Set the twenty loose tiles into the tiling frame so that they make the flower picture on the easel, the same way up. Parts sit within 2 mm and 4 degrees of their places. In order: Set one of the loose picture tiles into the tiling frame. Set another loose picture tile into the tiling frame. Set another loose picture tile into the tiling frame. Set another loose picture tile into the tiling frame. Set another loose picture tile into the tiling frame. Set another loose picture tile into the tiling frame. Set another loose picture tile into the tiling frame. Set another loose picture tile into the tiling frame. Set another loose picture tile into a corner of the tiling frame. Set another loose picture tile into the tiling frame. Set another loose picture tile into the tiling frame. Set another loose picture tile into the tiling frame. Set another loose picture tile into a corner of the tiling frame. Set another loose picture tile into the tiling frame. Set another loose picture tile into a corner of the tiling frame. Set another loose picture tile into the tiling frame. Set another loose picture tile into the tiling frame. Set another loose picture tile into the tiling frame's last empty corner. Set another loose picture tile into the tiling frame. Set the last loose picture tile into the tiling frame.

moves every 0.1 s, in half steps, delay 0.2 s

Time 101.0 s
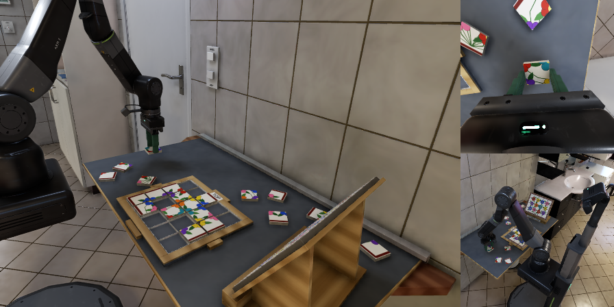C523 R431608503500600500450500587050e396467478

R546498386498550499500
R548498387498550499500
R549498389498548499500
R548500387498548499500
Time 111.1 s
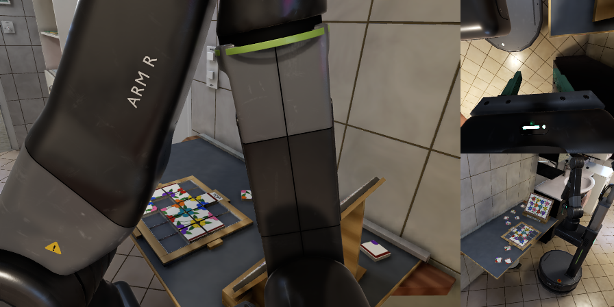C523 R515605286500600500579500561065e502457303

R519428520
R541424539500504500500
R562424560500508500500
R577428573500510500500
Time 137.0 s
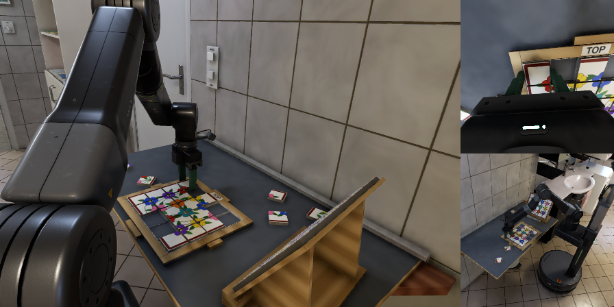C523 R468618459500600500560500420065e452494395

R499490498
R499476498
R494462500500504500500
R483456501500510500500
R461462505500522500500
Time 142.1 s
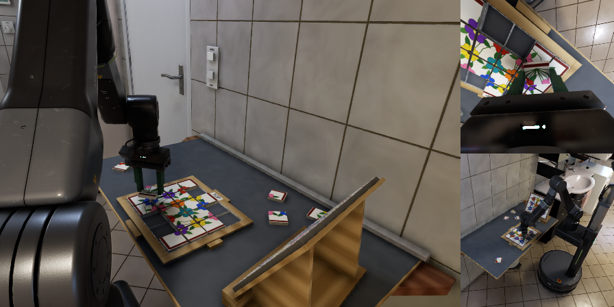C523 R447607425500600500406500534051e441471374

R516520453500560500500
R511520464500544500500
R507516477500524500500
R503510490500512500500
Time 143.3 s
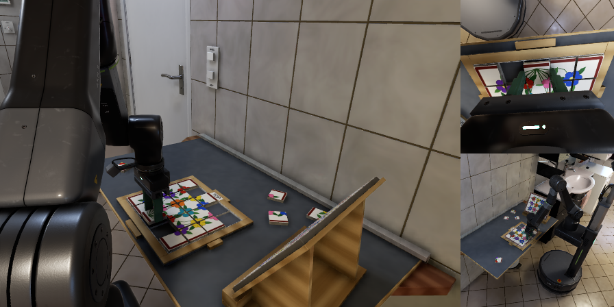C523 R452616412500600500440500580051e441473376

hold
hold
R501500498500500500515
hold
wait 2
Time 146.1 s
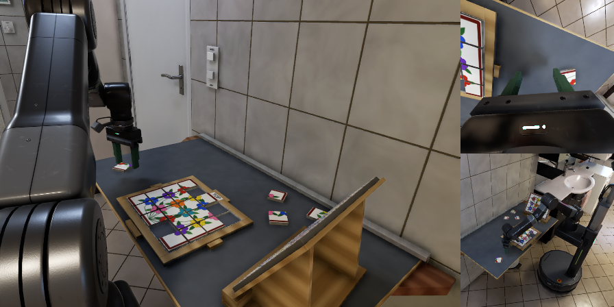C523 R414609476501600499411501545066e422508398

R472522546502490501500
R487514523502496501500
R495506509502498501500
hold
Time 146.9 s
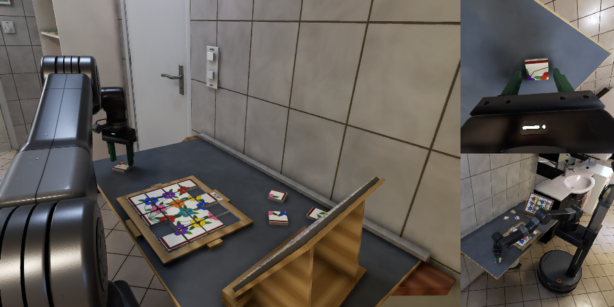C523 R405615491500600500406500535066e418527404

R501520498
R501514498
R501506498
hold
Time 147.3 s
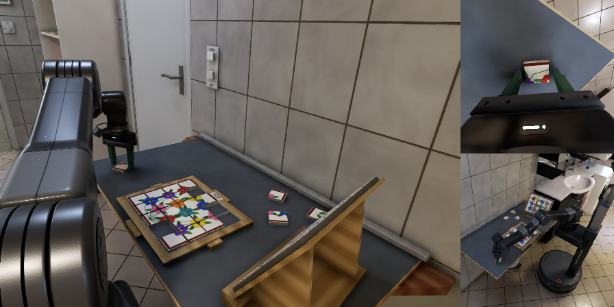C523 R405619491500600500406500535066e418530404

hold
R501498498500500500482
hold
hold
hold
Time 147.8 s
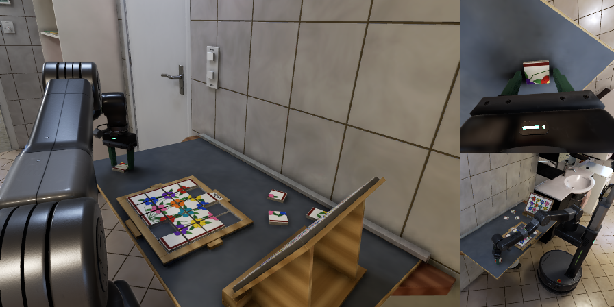C523 R405620491500600500406500535066e418530404

R501496496
R501482496
R501468498502500501495
R504458493502502501500
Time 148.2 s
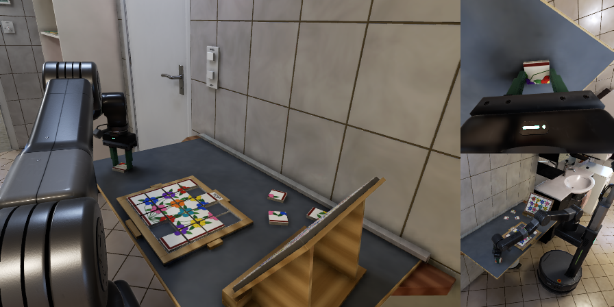C523 R405619491500600500406500535051e418529404

R509458484500504500500
R524460461500506500500
R539468437500510500500
R553476413500516500500
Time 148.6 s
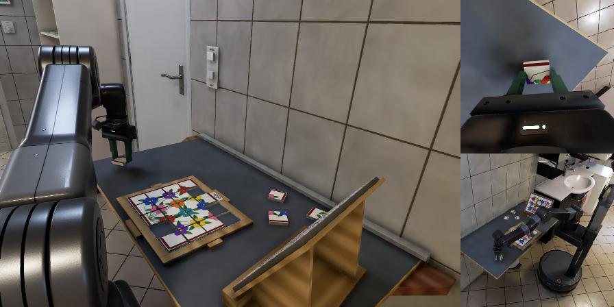C523 R407610487500600500407500538050e420517401

R561486399498518499500
R564492394498518499500
R566498394498518499500
R567500393498518499500
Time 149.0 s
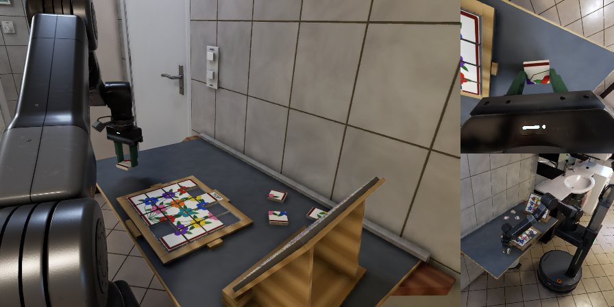C523 R420607466500600500413500549050e427494391

R565498392500520500500
R564498394500520500500
R566498394498518499500
R566498394498518499500
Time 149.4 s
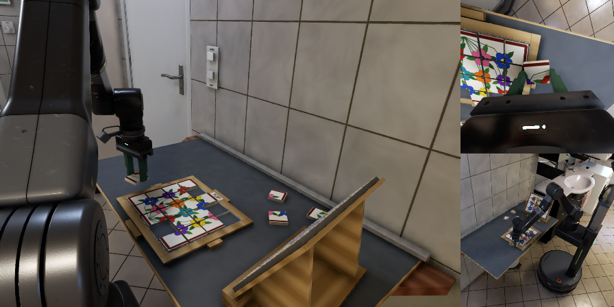C523 R435607443500600501421499562050e434479381

R564500394498518499500
R564506394498518499500
R564512396500518500500
R559518407501518498500
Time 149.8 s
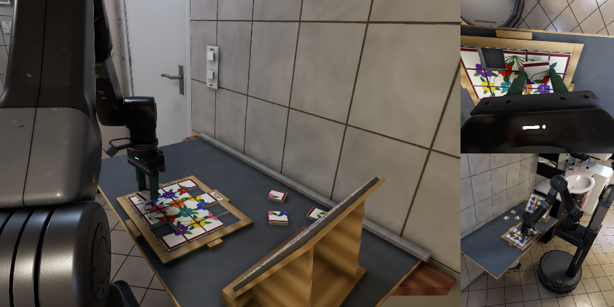C523 R447608422500600500429500571050e439471374

R550522423499514498500
R532520449498508499500
R516514473500504500500
R505506489
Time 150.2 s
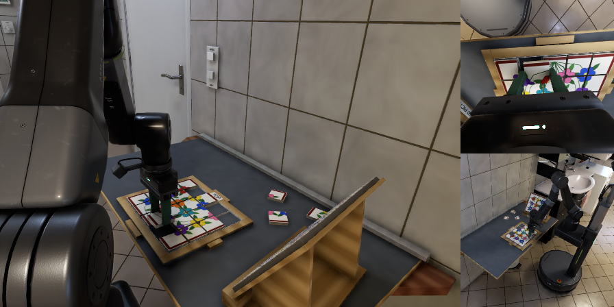C523 R460613403500600500439500579050e447468371

hold
hold
hold
R500508500
R500516500
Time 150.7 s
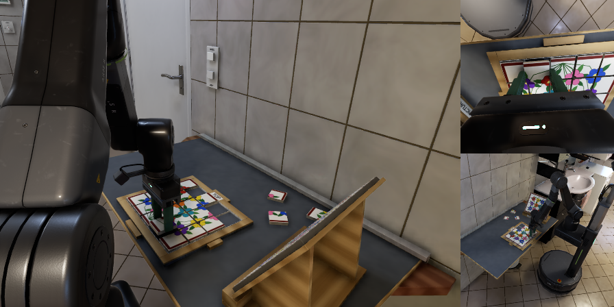C523 R460614401500600500439500579050e447468371

R500514500
R501508498
hold
R501500498
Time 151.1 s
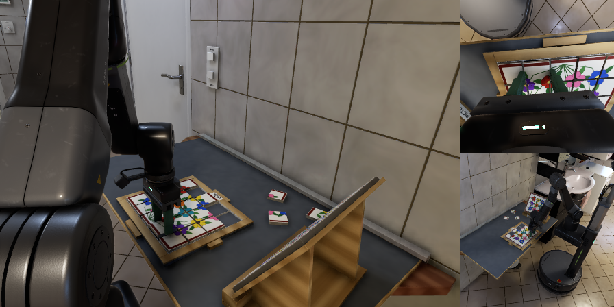C523 R460617402500600500439500579050e446471374

hold
hold
R501498498500500500515
hold
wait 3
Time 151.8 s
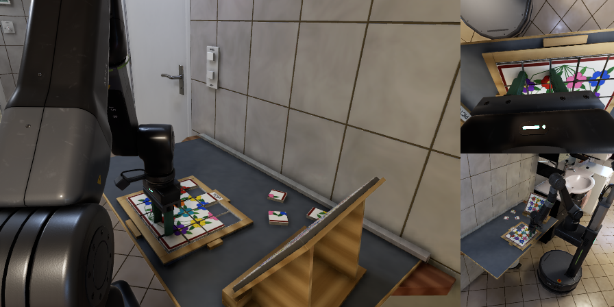C523 R460617402500600500439500579059e446471374

R501500498
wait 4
R501486498
R502472499
R511466505
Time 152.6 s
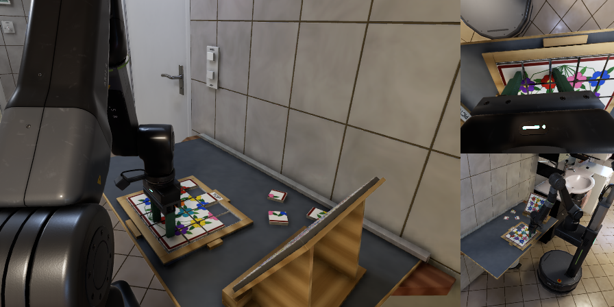C523 R460617402500600500439500579065e447470374

R525468514500496500500
R552470530500490500500
R577476543500486500500
R594486555500484500500
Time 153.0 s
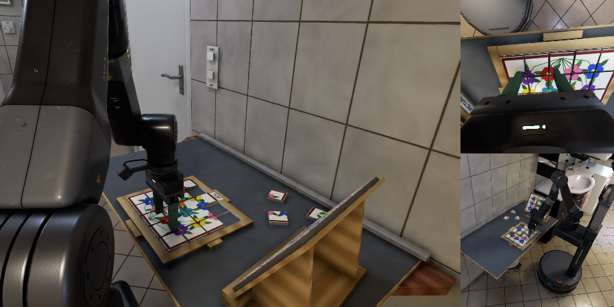C523 R464610404500600500437500578065e451466369

R602494559500484500500
R605498560500482500500
R605500560500482500500
R603500560501482498500
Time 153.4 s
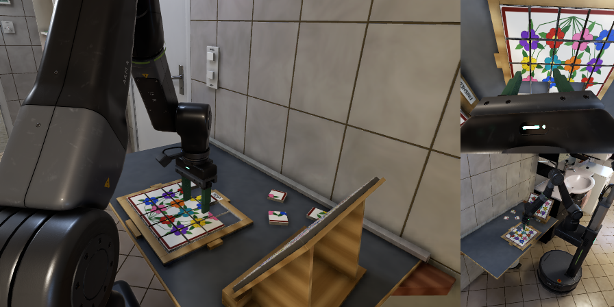C523 R485607417500600500428500570065e465471374

R603498561502482499500
R603502561502482499500
R603508560501482498500
R602518559500482500500
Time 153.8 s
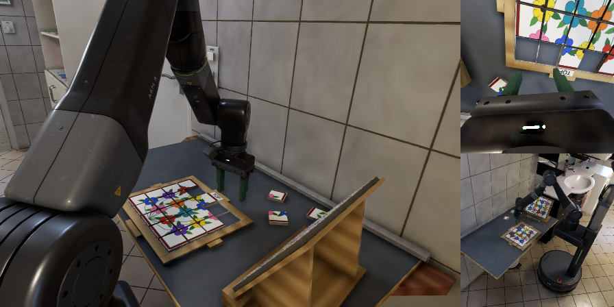C523 R509607431499600500419499559065e478480380

R600526558500482500500
R591532552501484498500
R577532543502486499500
R548526527502492499500
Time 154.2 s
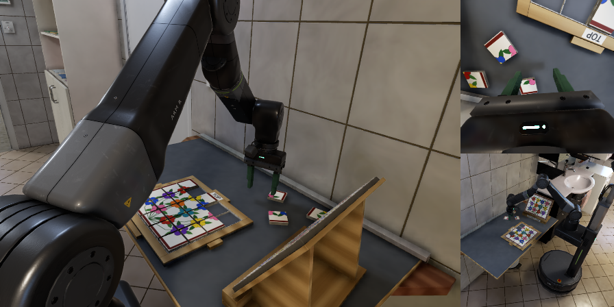C523 R532612444499600499412500547065e491496388

R523518513502496499500
R507516504
R502516499
R501510498
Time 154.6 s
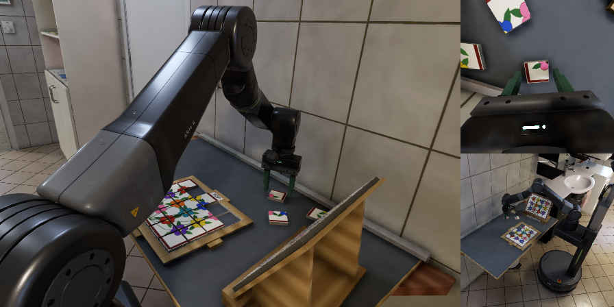C523 R541618449500600500409500542065e495504391

R499500498500500500500
R499498498
hold
R501498498500500500482
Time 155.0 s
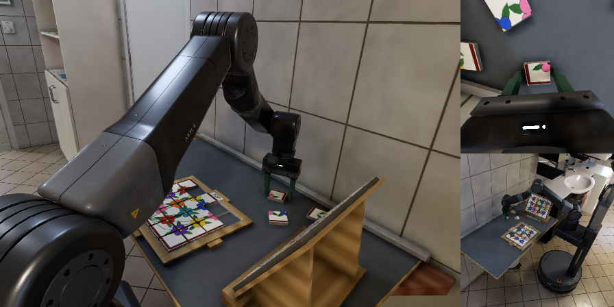C523 R541620449500600500409500542065e495505392

hold
R499498498
hold
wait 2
R501494498
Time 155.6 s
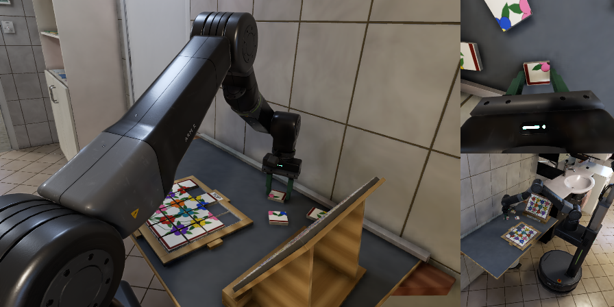C523 R541620449500600500409500541051e495505392

R501482498500500500495
R499468498
R493458494500502500500
R486456485500504500500
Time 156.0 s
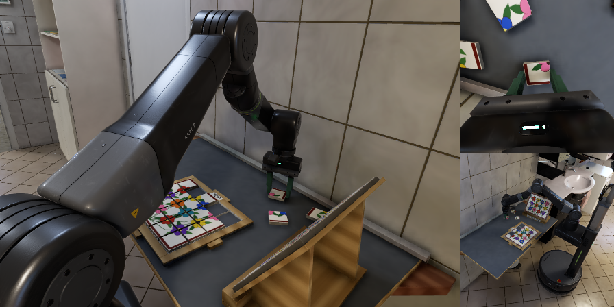C523 R541617450500600500409500541050e495503391

R466460467500512500500
R442468448500522500500
R420476431500528500500
R409488421500532500500
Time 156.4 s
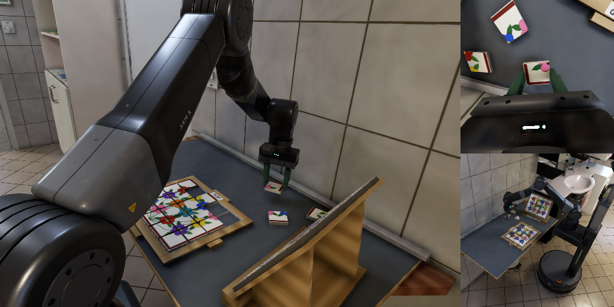C523 R534609443500600500413500550050e490491385

R404502416500534500500
R404512416500534500500
R414520423499530502500
R429524435499526502500
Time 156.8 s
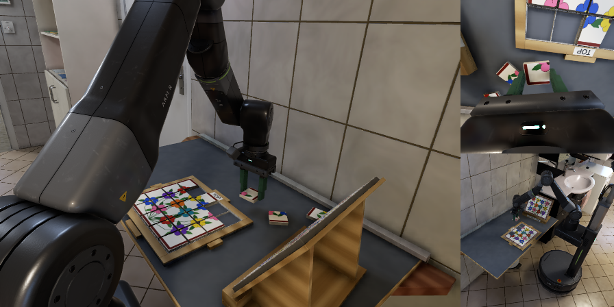C523 R513609425501600500429500570050e479478378

R454520457499518502500
R475514478500508500500
R492506491
hold
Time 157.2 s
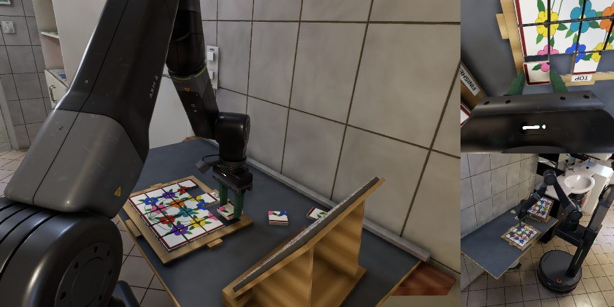C523 R502614416500600500439500580050e474476377

hold
R501508498
R501518498
R501518498
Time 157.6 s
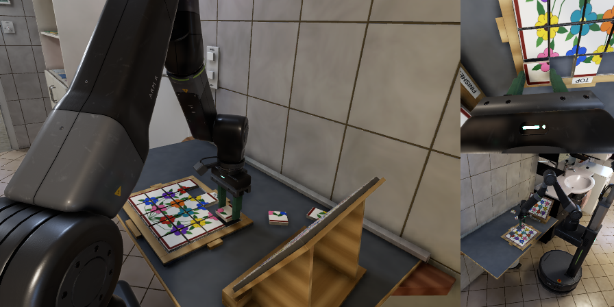C523 R502615416500600500439500580050e474476378

R499512498
R499506498
hold
hold
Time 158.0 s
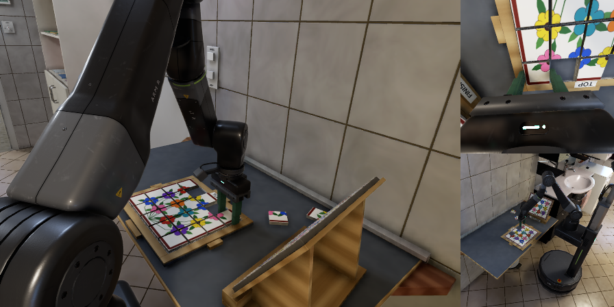C523 R501618416500600500439500580050e474478380

R501498498500500500515
hold
hold
hold
R499496496
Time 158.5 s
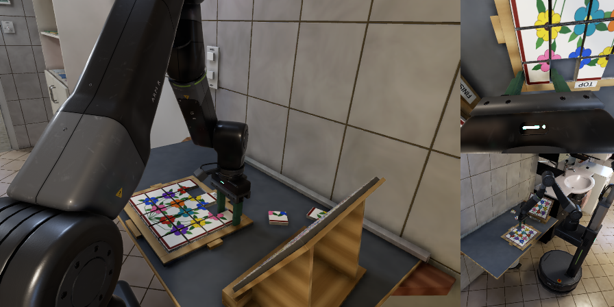C523 R502618416500600500439500580065e475478380

R499484496
R502468499500502500500
R511460499500506500500
R525460501500514500500
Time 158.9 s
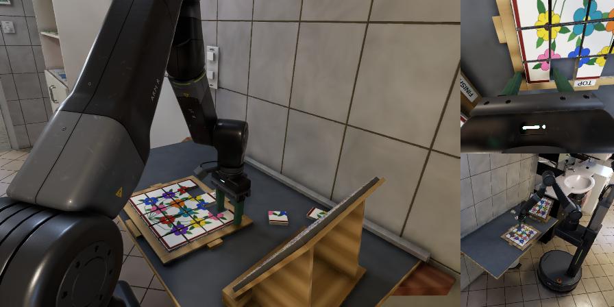C523 R502615416500600500440500580065e474476378

R553468505500530500500
R581478509500546500500
R597496512500556500500
R600514513500558500500
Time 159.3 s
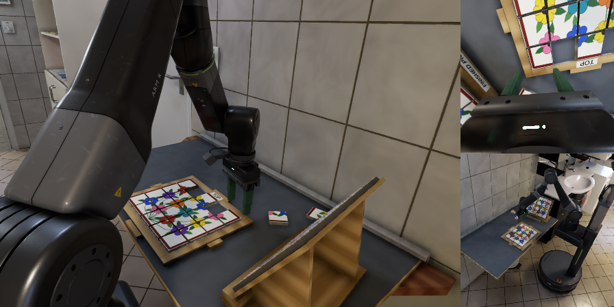C523 R510608417500600500454500589065e477474374

R593524511500554500500
R579526509501544498500
R551522504501528498500
R525516501501514498500
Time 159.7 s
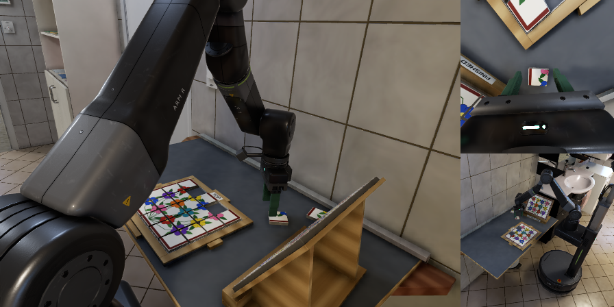C523 R533613420499600500498500600065e492483377

R509508498501506498500
hold
hold
hold
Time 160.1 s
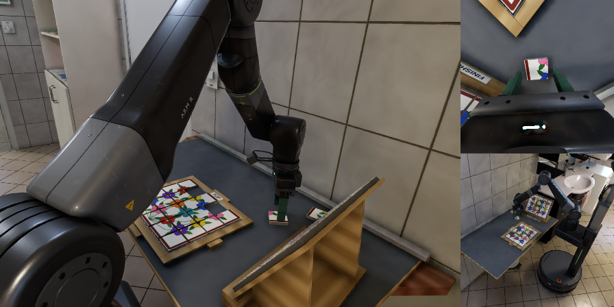C523 R537615420500600500505500600065e495486378

hold
R499510498
R499520498500502500500
R499520498
R499512498
R499506498
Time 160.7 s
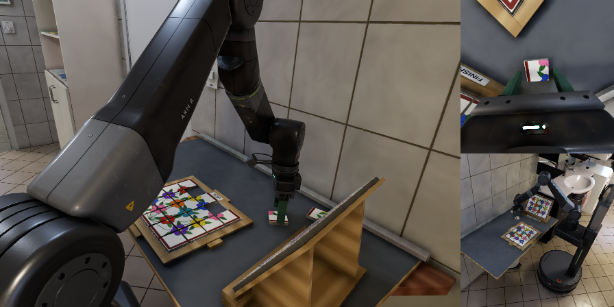C523 R537618420500600500506500600065e495488380

hold
hold
hold
R501498498502500501482
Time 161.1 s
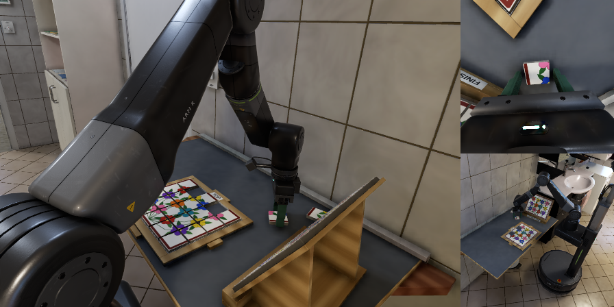C523 R537620420500600500506500600065e495488380

hold
R499498498500500500500
hold
hold
hold
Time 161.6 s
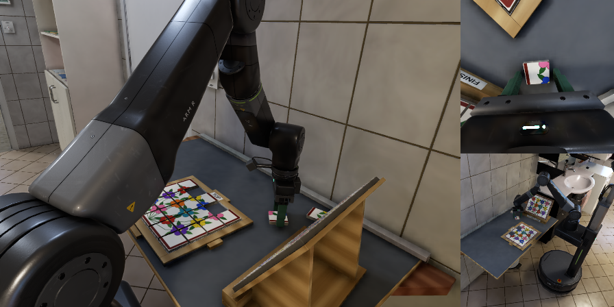C523 R537620420500600500506500600051e495488380

R501490498
R501476498500500500495
R499464498500498500500
R496456499500494500500
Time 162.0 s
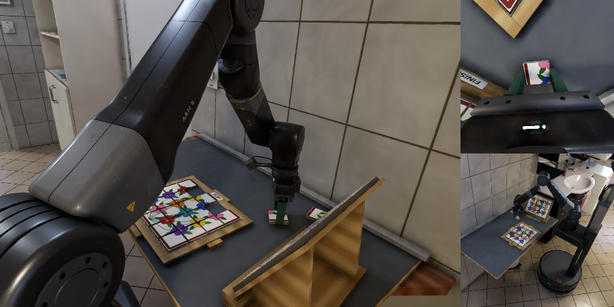C523 R537618420500600500506500600050e495487379

R487458500500482500500
R475464501500464500500
R462474501500446500500
R455484505500432500500
